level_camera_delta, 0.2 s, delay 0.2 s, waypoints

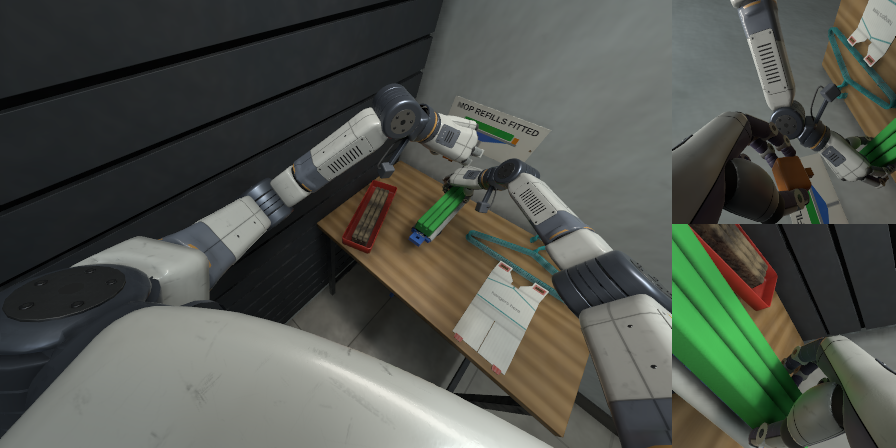R 420 569 546, 28 91 30, -74 0 68, 54, tips 22 9 127, 24 78 127, 3 77 125, -10 40 66, -22 39 60. L 277 331 450, 47 60 65, -82 2 58, 33, tips 20 -25 126, 26 -73 126, 3 -72 124, -10 -40 66, -22 -39 60. Base. Camera 708, 0 81 59, 100 0 0

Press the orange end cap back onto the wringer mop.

R500490500501502500542t493480496i499531496m502533499r500500500l500500500 L490590470495506507486t504452478i496523494m501521492r500500500l500500500 B500500500
